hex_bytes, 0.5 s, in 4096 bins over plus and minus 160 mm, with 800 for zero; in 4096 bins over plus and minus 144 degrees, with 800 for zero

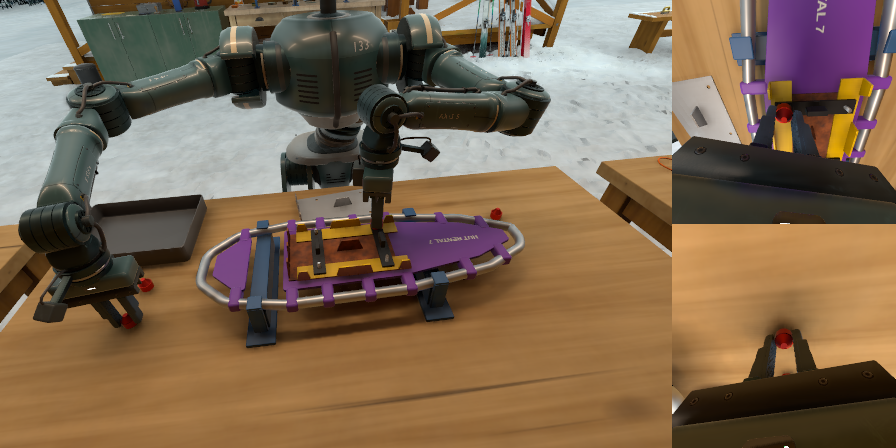R -394 479 339, 0 100 0, -97 0 -24, 24. L 62 393 492, 0 100 0, -16 0 -99, 22. Base. Camera 501, -3 64 77, 100 4 0

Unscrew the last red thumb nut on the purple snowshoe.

800800800800800800FFF800800800801800748FF2800800800
